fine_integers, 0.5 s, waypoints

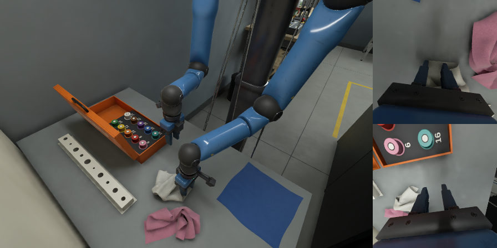R 393 -107 118, 0 0 -100, -100 0 0, 34. L 485 53 15, 0 0 -100, 100 0 0, 32. Base. Camera 772 252 701, -58 -44 -69, -63 77 4
39333,-10687,11776,-22152,22205,-10,3371,48492,5340,1529,-22219,-22197,74,3233,0,0,0

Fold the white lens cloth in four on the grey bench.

39334,-10688,11797,-22152,22205,-8,3371,48460,5400,994,-22219,-22197,75,2519,-2,-17,-1
